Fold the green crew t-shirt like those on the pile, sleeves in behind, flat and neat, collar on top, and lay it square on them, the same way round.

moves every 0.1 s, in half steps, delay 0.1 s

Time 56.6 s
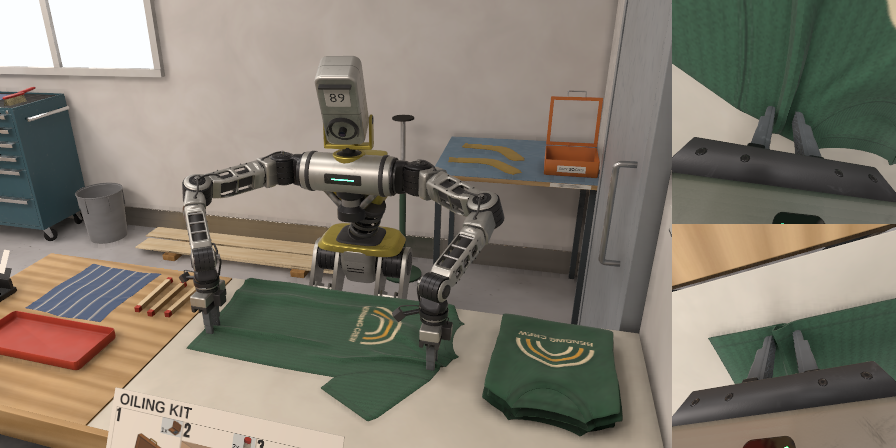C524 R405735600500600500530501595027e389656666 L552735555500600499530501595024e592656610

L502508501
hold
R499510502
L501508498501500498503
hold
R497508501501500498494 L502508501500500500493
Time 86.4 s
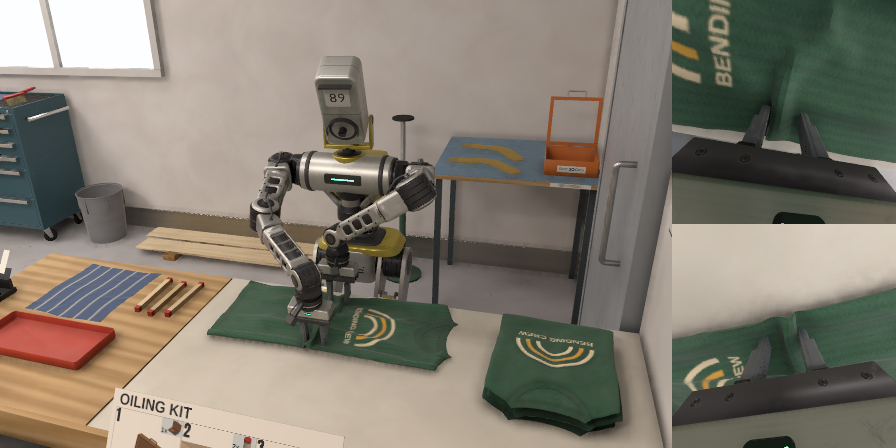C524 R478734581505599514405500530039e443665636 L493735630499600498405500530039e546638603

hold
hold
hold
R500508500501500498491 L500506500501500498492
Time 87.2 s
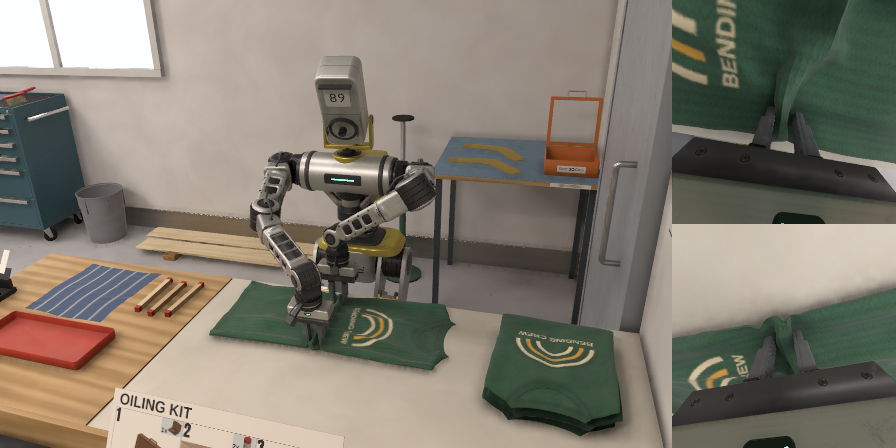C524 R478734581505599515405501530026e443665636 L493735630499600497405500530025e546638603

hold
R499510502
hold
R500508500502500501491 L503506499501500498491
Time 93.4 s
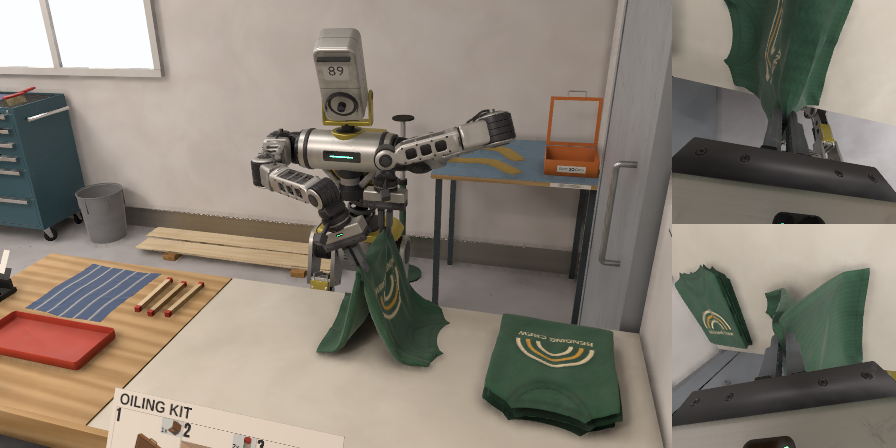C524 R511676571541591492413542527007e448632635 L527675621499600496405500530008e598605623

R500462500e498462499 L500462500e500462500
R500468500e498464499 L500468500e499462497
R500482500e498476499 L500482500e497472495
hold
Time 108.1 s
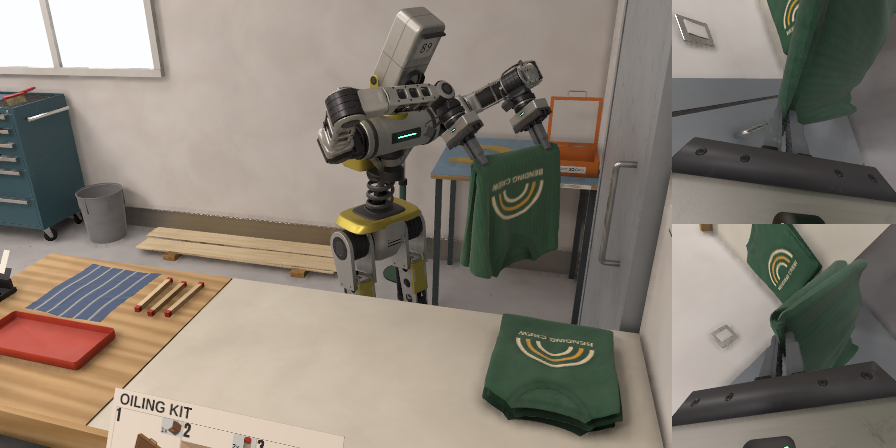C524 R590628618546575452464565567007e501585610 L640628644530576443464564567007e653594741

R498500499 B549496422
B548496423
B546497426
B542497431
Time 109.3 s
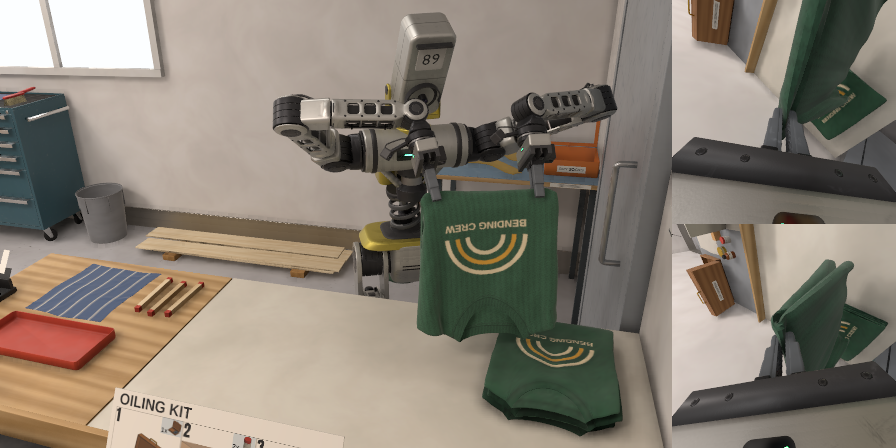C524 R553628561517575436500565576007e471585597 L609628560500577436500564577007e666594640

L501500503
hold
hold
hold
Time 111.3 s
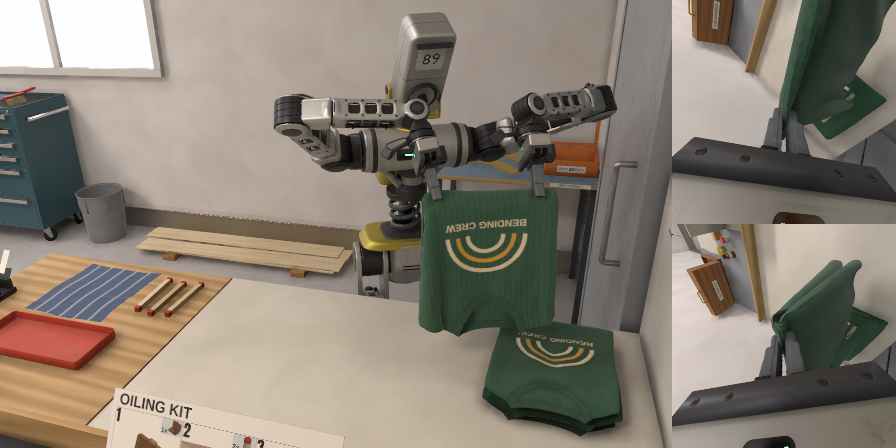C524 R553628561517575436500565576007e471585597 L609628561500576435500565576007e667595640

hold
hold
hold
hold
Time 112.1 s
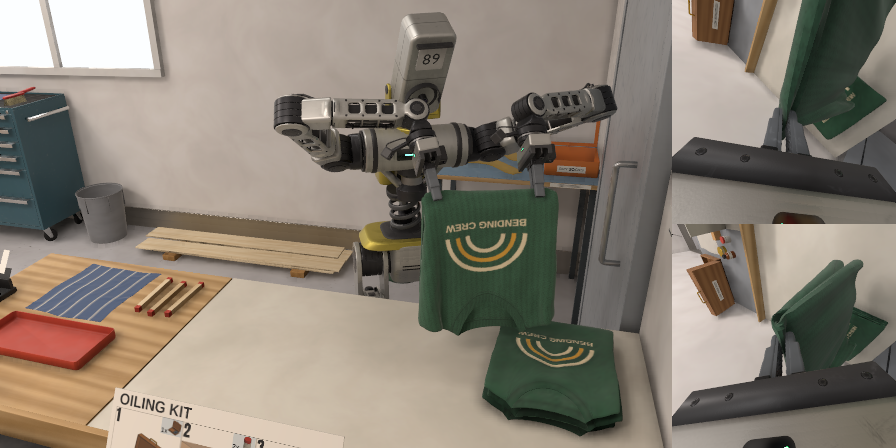C524 R553628561517575436500565576007e471585597 L609628561500576435500565576007e667595640

hold
hold
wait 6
R500500500 L503500499
R503500499500502500500 L504500495
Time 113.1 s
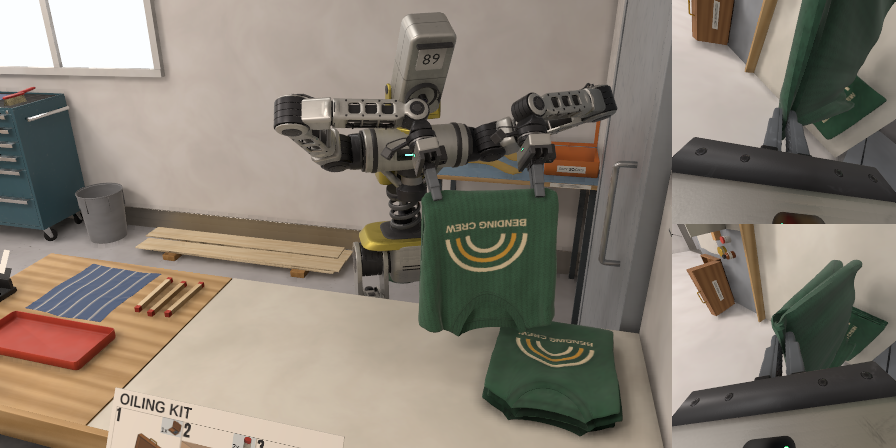C524 R553628561517575436500565576007e471585597 L609628561500576435500565576007e667595640

R507500498500504500500 L507500492498504499500
R509500499498504499500 L509500490498506499500
R511500499496506499500 L513500487498506499500
R513498498496508501500 L514498483496506499500
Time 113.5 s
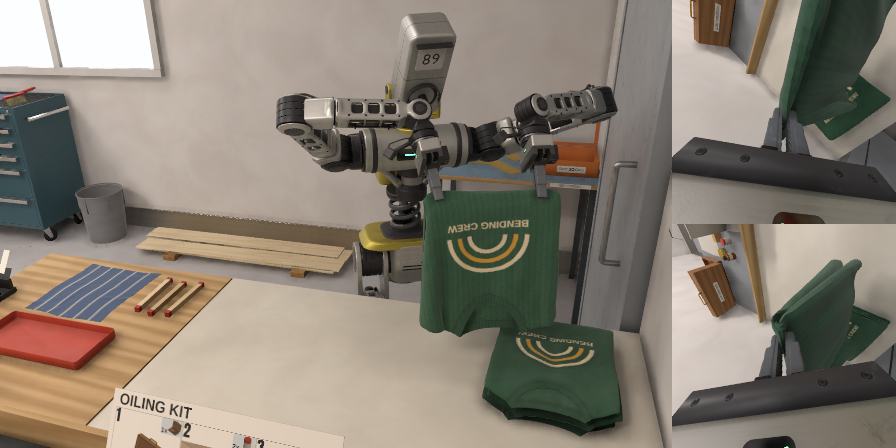C524 R554628561516575436502565576007e473585596 L611628560498576435502565576007e667596640

R516498495496508501500 L515498480496508499500
R517498493496508499500 L518500476496508501500
R520500492494510500500 L520500471494510500500
R522500490494510500500 L521500469494510500500
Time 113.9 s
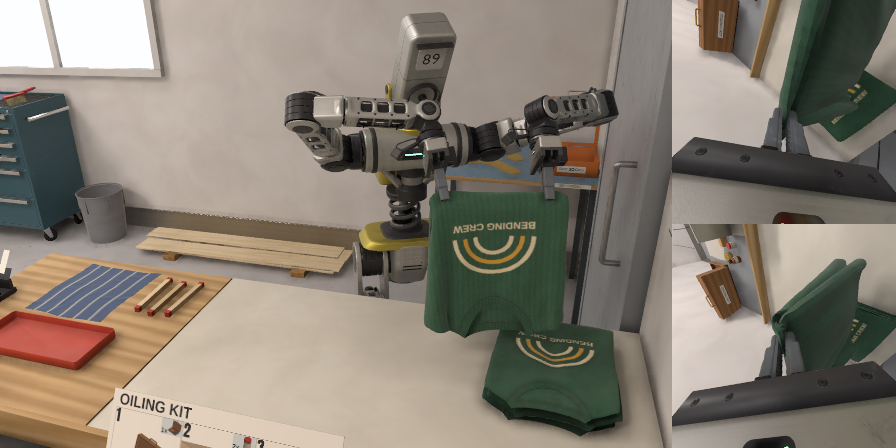C524 R558628560513573433506567574007e479583596 L614628555495574433506567574007e669598641

R523500486494512500500 L522500465494512500500
R522500484494512500500 L521498461492512499500
R525498481491512501500 L523498455491512501500
R526498477491512501500 L522498452489512501500
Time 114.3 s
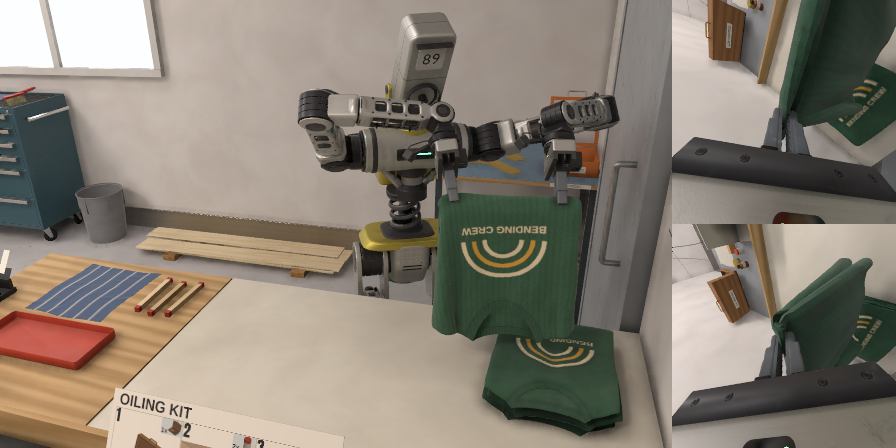C524 R563628557507570429512571570007e487582595 L618628548489571430512570570007e670601641

R528500473489512501500 L523498449489512501500
R526500471489512501500 L522498446489512501500e494502486
R525498468489512501500 L518500443489512503500e493502483
R522498465489510503500 L518498443489510503500e494512479
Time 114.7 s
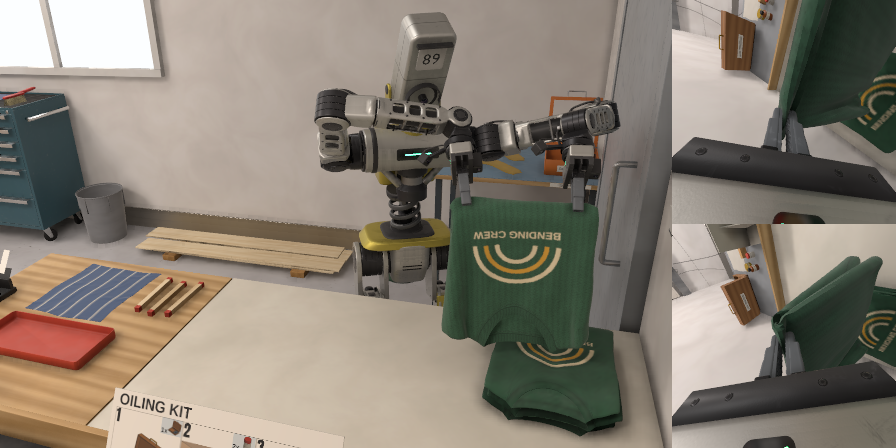C524 R569628551499564424517575563007e497582594 L623628537482566427517575564007e670604638

R521500461489508503500 L518500445489508501500e492512474
R520500458489508503500 L516500444489506501500
R516500457489506503500 L513500445489504503500
R513498454489504503500 L511500447488502505500
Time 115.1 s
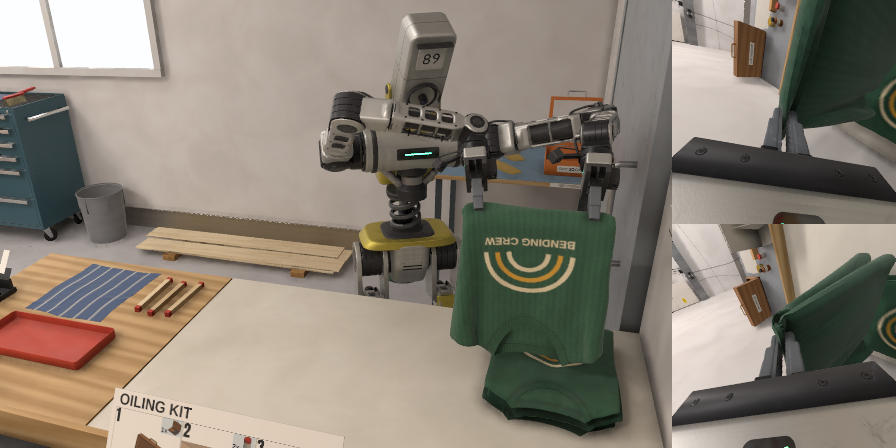C524 R573628543493558419520580556007e506584594 L627628525476560424520580556007e668606632

R512498451489502503500 L511498447487502502500
R510500451489500503500 L509498446487500502500
R506502443488498505500 L508500444487498502500
R505502439488498505500 L505502439488498505500
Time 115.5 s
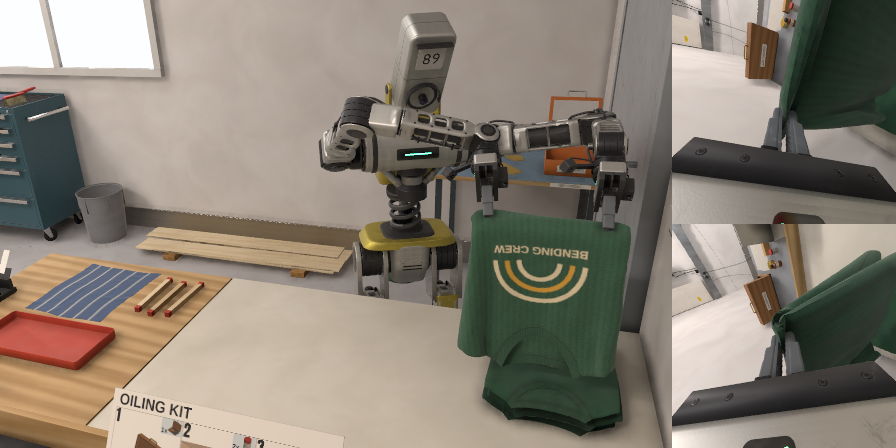C524 R576628533490552415519585549007e512587593 L629628513473553419519585549007e664608626

R501502437489498503500 L503502438489496503500
R501504439489498503500 L503504440489496503500
R497504442489498503500 L499504443487498502500
R496504446489498503500 L498506447489498503500
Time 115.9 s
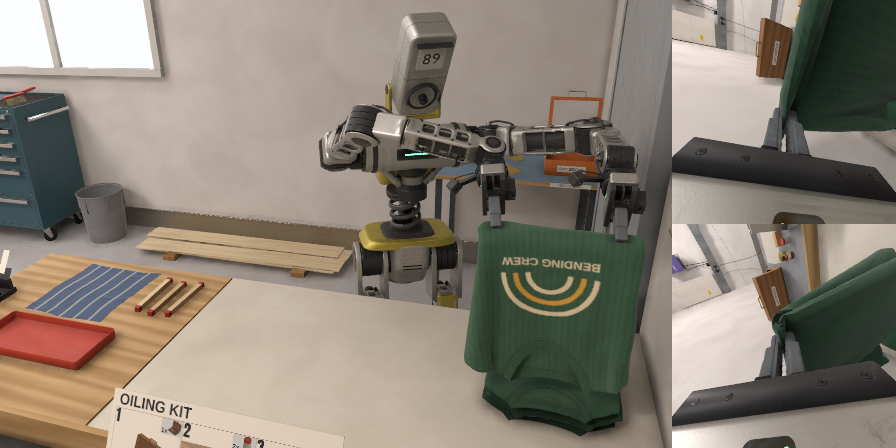C524 R577629520489544411516589542007e515592592 L629629500474545415516589543007e658612617

R496506453491498503500 L498504453491498501500
R494506460492500504500 L496504461491498501500
R494506467493500502500 L496506467493498502500
R495508471493498502500 L497508472493498502500
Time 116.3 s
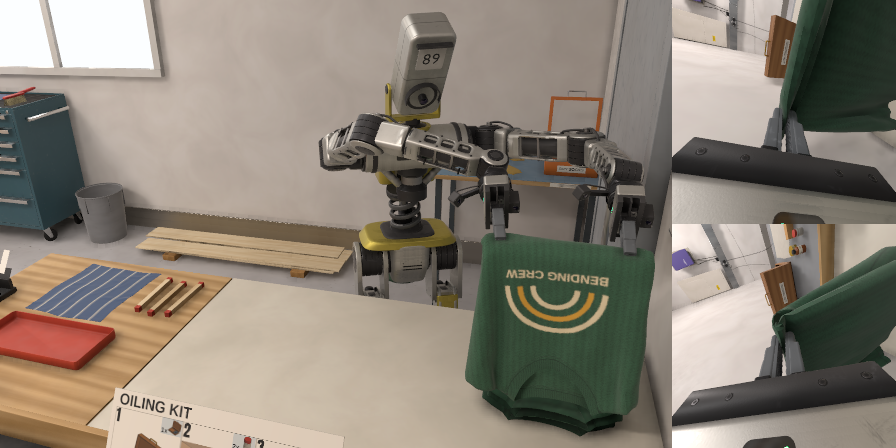C524 R576630510489538408514592537007e518597590 L629630490474539412514592537007e651616610

R495512477 L497510476
R495514482496500501500 L497516482496500501500
R496516486 L496514486496500501500
R497514489497500501500 L500514487
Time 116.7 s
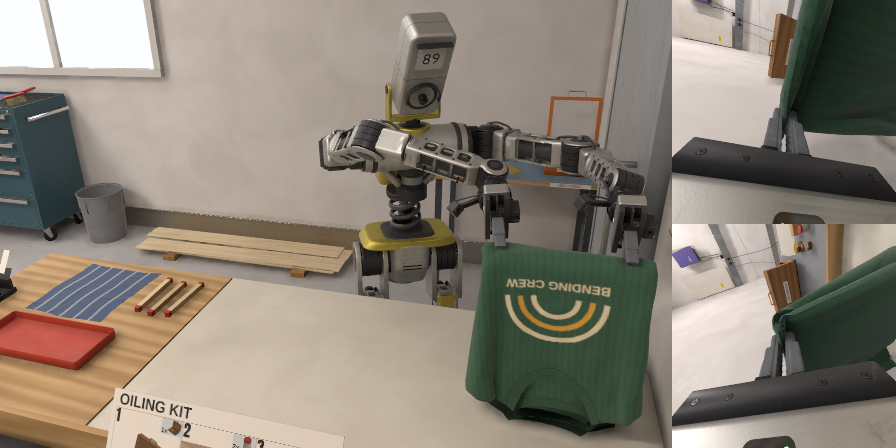C524 R575632504489535407513593533007e518600589 L628632485474536410513593533007e646620606

R497508491 L499508491497500501500
R497506495497500501500 L499506496
L501504498
L501500498
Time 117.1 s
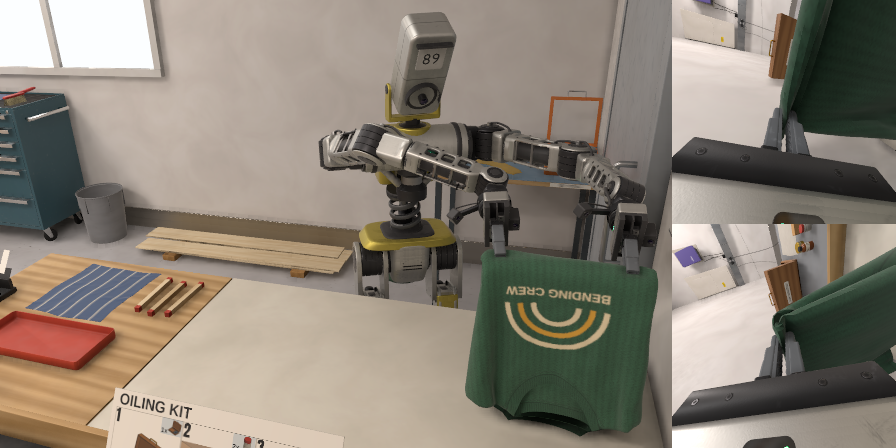C524 R575635502489533406512594532007e519602588 L628635483473534410513594532007e644622604

R498500499
hold
hold
hold
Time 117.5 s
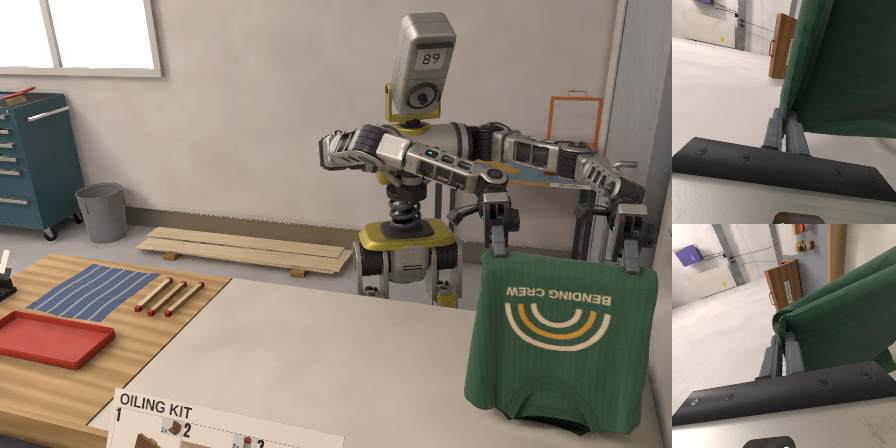C524 R575635502489533406512594532007e519602588 L628635482473534410512594532007e644622604

L500498500
hold
hold
hold
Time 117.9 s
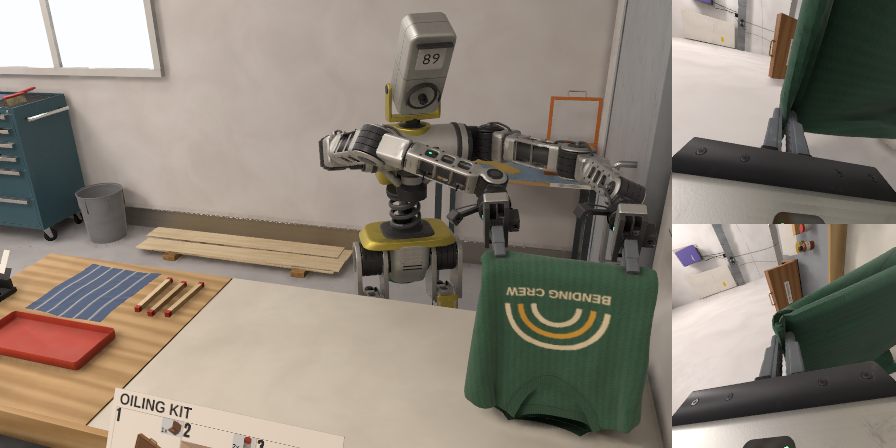C524 R575635502489533406512594532007e519602588 L627635482473534410512594532007e644622604

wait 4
R499504502 L500504500
R499510502500502500500 L501510503500498500500
R499516502503502499500 L503516503
R501520504 L503520505
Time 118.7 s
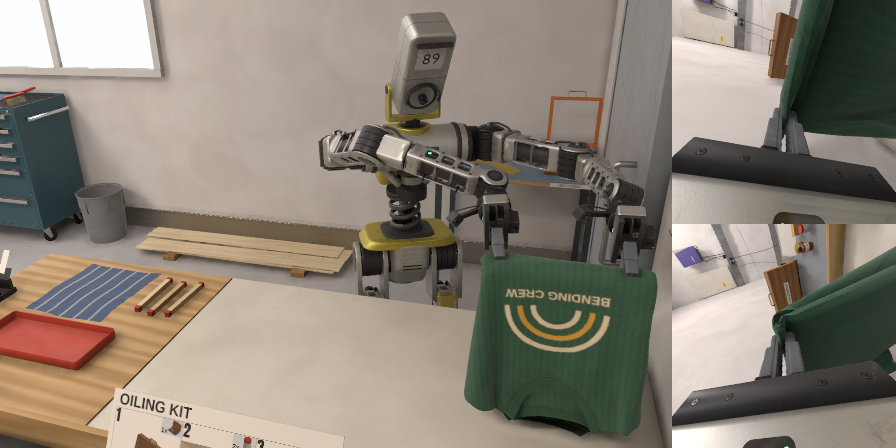C524 R575637502488534407512594532007e519603588 L627636483474535410512594533007e644622604

R501526509503500499500 L504528508503500499500
R503532511503500499500 L505532510
R505532516503500499500 L506534514504500499500
R508534521504500499500 L510534522505500497500
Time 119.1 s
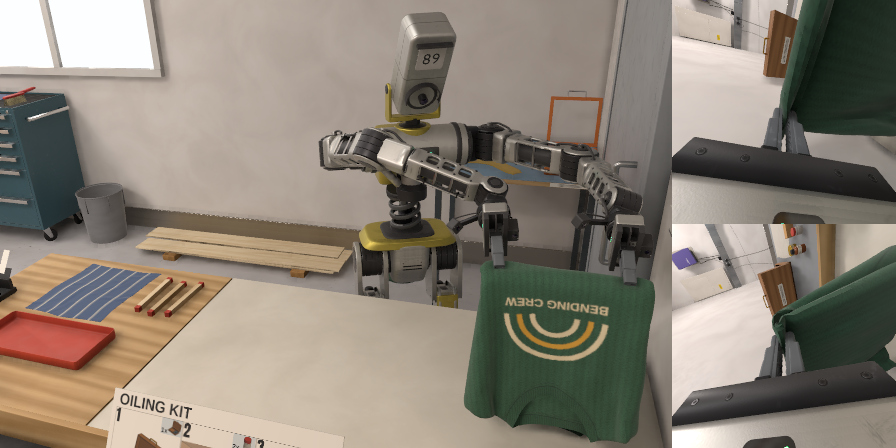C524 R575643504489536407513593534007e519604588 L628643484474536411513593534007e647624605

R511532531505500497500 L513532531505500497500
R514532540505500497500 L515530538505500497500e537488529
R516530543505500497500 L518530542505500497500
R516530543507500498500e513498504 L518530543507500498500
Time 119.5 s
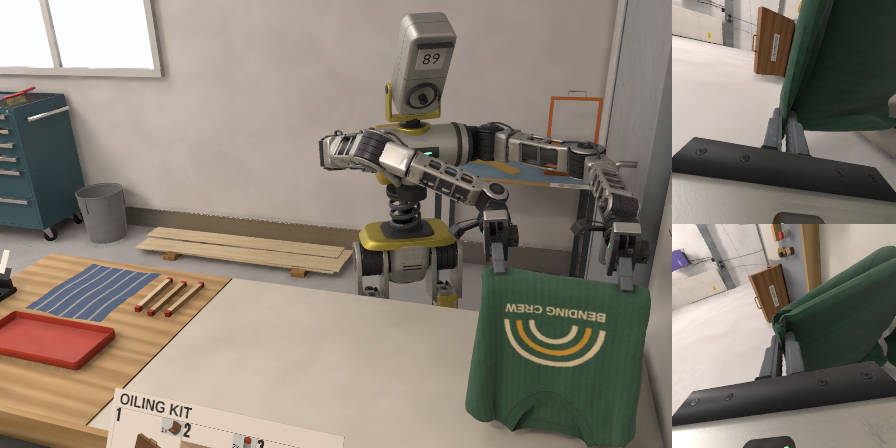C524 R578650511490539409515591538007e520606587 L631650491475540412514591538007e653624610

R516530543507502498500 L516530543507500498500
R518528543507500498500 L516528543507500498500
R516528543508500496500 L518526543508500496500
R514528540508500496500 L516526541508500496500
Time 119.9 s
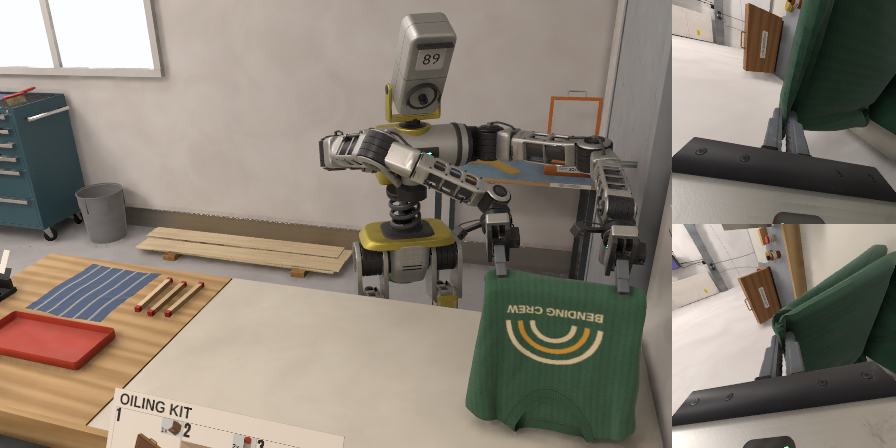C524 R581656520491544411516589543007e522606588 L634656501475545414516589543007e660622617

R514530540507500498500 L516530541507500498500
R514532540507502498500 L516532541507500498500
R516534541509502499500 L517532539508500496500
R514534540507500498500 L515532538508500496500
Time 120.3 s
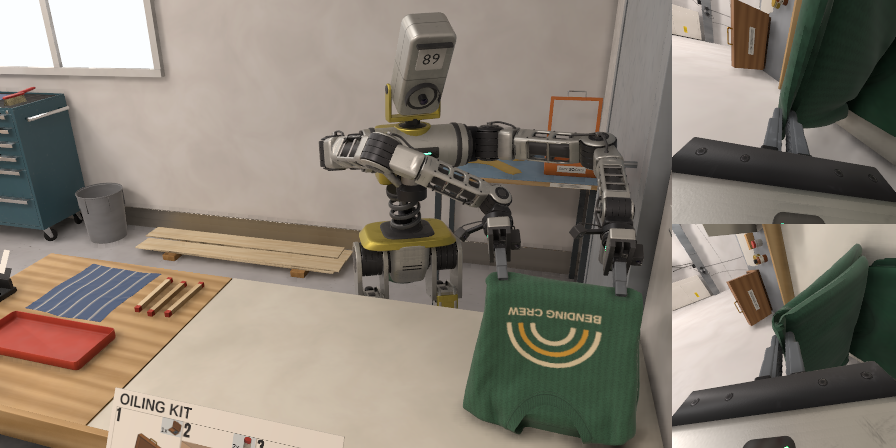C524 R585663529491549413518586547007e524607589 L638662509476550417518586547007e665622624

R515534538508500496500 L515534538507500498500
R515534538508500496500 L515534538507500498500
R515534538507500498500e507524498 L515536538508500496500
R513534538507500498500e504532495 L513536538508500496500
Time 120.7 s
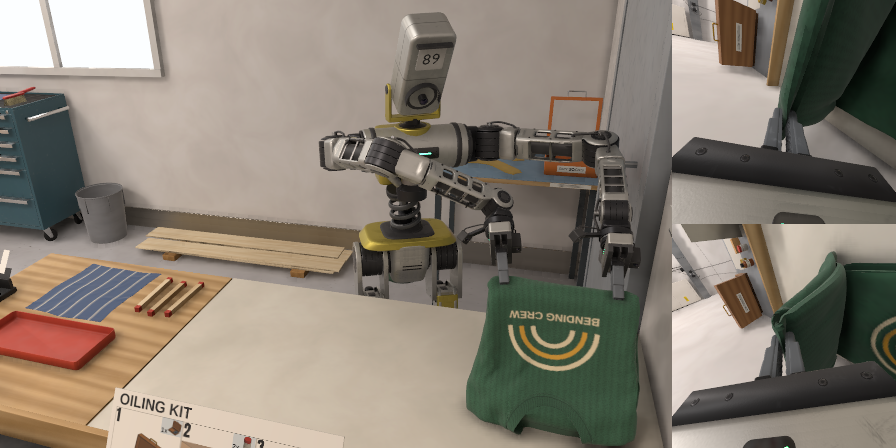C524 R588670537492554416520583552007e526610589 L641670518477555420519584552007e669622630

R513536538507500498500e507530498 L514536536507500498500
R513536538507500498500 L516536537507500498500
R515536538507500498500 L515536538508500496500e511498525
R515534538508500496500 L515534538508500496500
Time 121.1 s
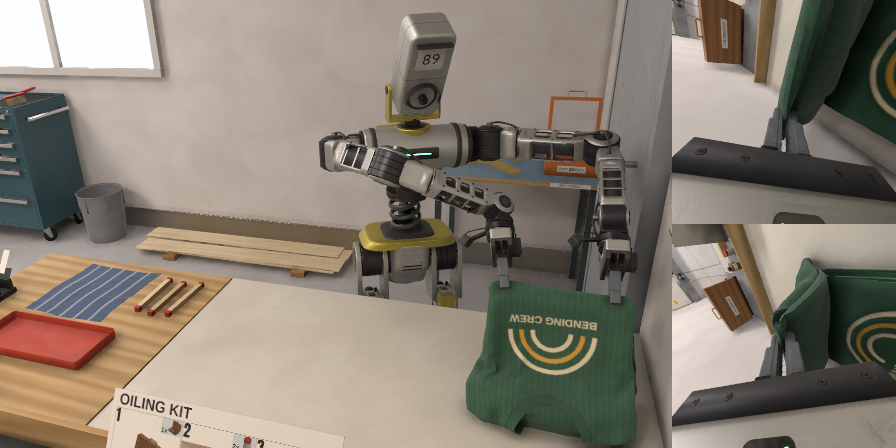C524 R591678546493558419521580556007e528616589 L644677526478559422521580556007e672624635

R513536538508500496500 L516534537507500498500
R513536538507500498500e508530502 L515536538507500498500
R515536538507500498500e510542501 L515536538508498496500
R515534538508500496500e508538501 L517538539508498496500
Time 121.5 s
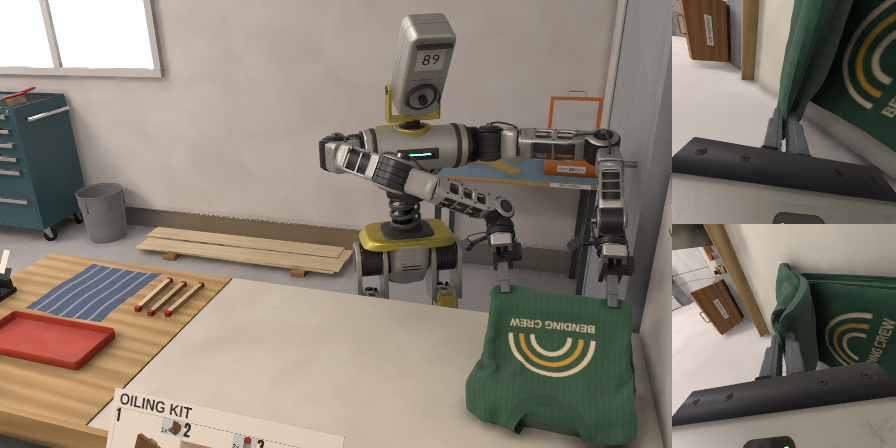C524 R593685553495563422523577560007e531621590 L646684533480563425523577559007e674624640

R519534540506500496500 L519536540506498496500
R513536538506500496500 L517540539508498496500
R517534539508498496500 L517536537508498496500
R515536538508498496500e506534506 L516536537506498496500
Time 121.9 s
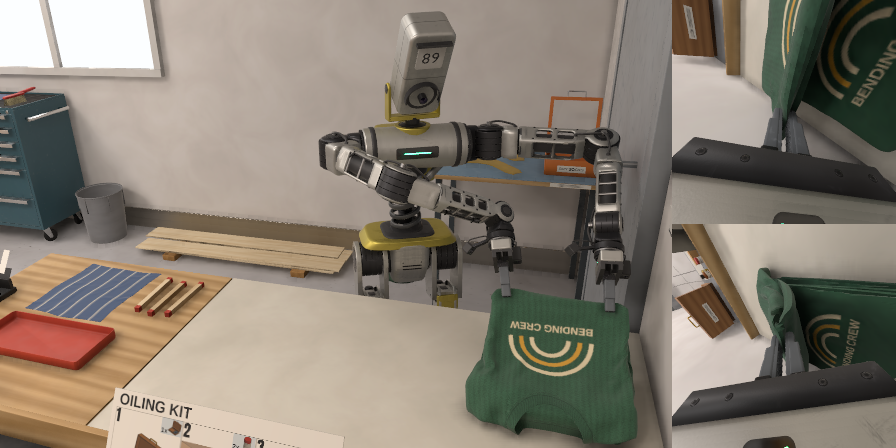C524 R597693562497566425525573564007e533628591 L650693542483568429524573564007e676625644

R513536538506498496500e504542506 L513534538506498494500
R513534538506498496500e506538508 L515534538506498494500
R515532538508498496500 L519536540508496496500
R519532540508500496500 L523536541508496496500
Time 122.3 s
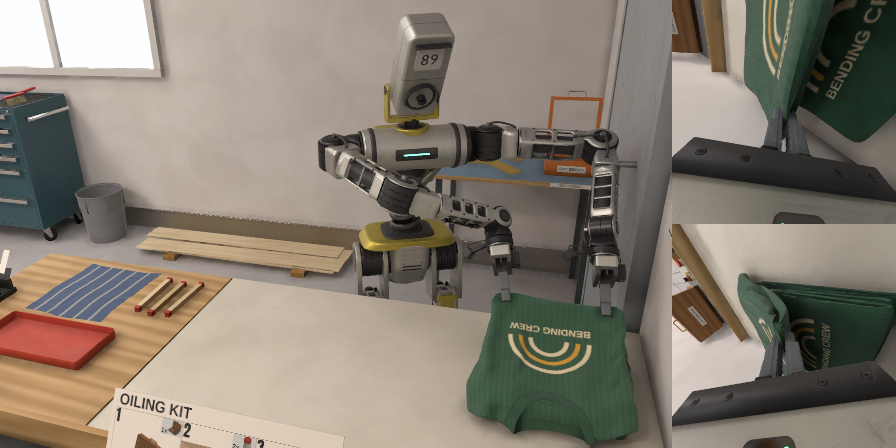C524 R599700569500570429526569568007e534636592 L651700549486572431526569567007e677627649

R519532540507500498500e506542513 L528536545508496496500
R521526538506498500500e500554513 L530534543507498498500
R506496496497500501500e501490498 L510502503499500502500 B500500500
Re501464492
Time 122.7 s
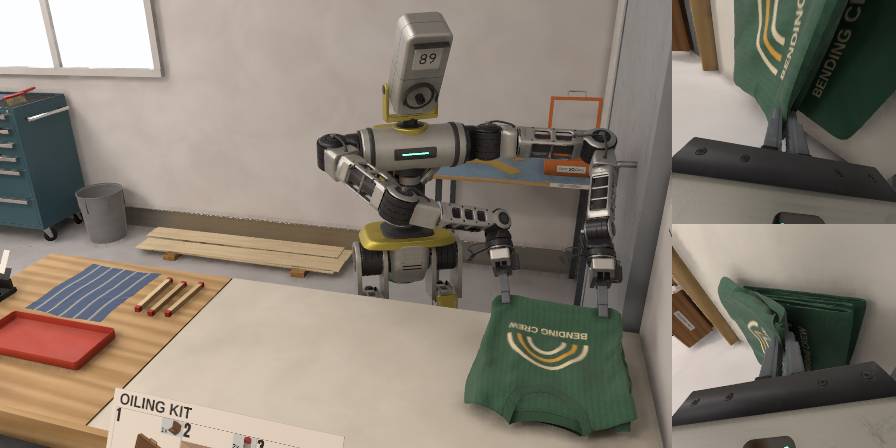C524 R601706577502574432527565571007e535644595 L652703553488573433527567569007e678628651

hold
hold
hold
L504502501499500502500
L497500501
